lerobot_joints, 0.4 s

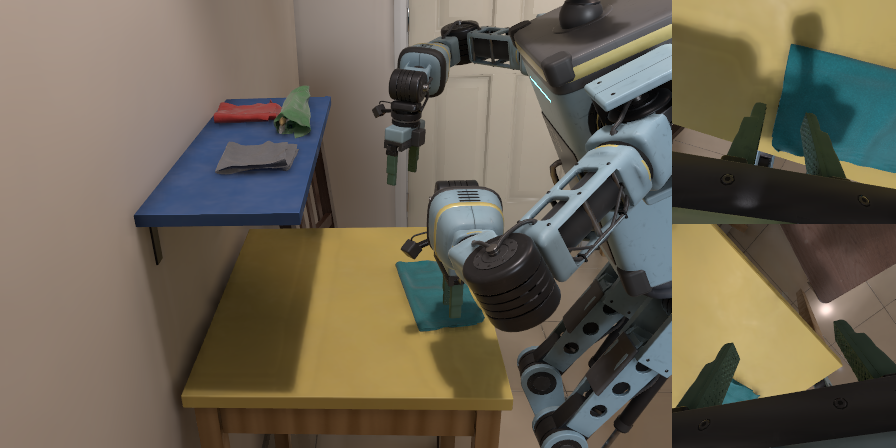R joints 110 61 -96 128 -101 82 -82, 399 -259 142, 6 0 -100, -50 -87 -3, 92. L joints 86 45 -91 133 61 -89 97, 320 163 49, 1 0 -100, 16 -99 0, 35. Torso joints 429. Base. Camera 435 1187 715, 8 -90 -44, -100 -6 -5
{"right_j1.pos": 110.3, "right_j2.pos": 61.3, "right_j3.pos": -96.1, "right_j4.pos": 128.4, "right_j5.pos": -100.8, "right_j6.pos": 82.4, "right_j7.pos": -82.2, "right_grip.pos": 83, "left_j1.pos": 85.8, "left_j2.pos": 45.3, "left_j3.pos": -90.7, "left_j4.pos": 132.8, "left_j5.pos": 60.6, "left_j6.pos": -88.5, "left_j7.pos": 97.3, "left_grip.pos": 32, "t1.pos": 428.9, "forward.pos": 0.0, "left.pos": 0.0, "turn_left.pos": 0.0}

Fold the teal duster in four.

{"right_j1.pos": 110.2, "right_j2.pos": 61.3, "right_j3.pos": -96.2, "right_j4.pos": 128.3, "right_j5.pos": -100.8, "right_j6.pos": 82.3, "right_j7.pos": -82.2, "right_grip.pos": 83, "left_j1.pos": 85.4, "left_j2.pos": 45.3, "left_j3.pos": -90.9, "left_j4.pos": 132.5, "left_j5.pos": 60.1, "left_j6.pos": -88.2, "left_j7.pos": 97.3, "left_grip.pos": 32, "t1.pos": 428.9, "forward.pos": 0.1, "left.pos": 0.0, "turn_left.pos": 0.0}
